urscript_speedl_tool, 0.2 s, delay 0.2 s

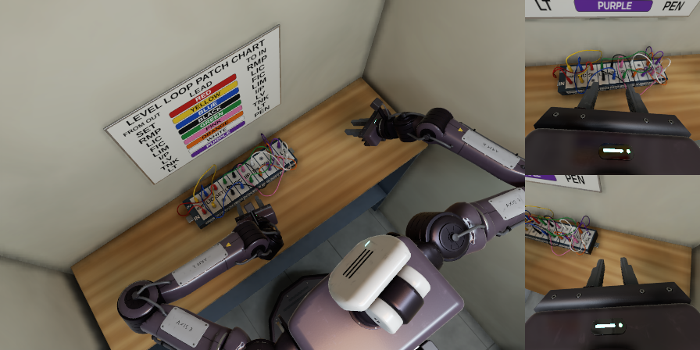R 229 1082 595, -58 71 41, 57 0 82, 29. L -104 1124 360, -31 61 73, 92 0 39, 50. Base. Camera 1319, -5 93 38, 100 5 0

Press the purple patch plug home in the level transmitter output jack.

speedl(in_tool([0.000, 0.000, 0.000, 0.00, 0.00, 0.00]), a=5) # right
rq_move(187) # right
speedl(in_tool([0.001, 0.000, -0.002, 0.00, 0.00, 0.00]), a=5) # left
rq_move(138) # left
set_base([0.000, 0.000, 0.00])
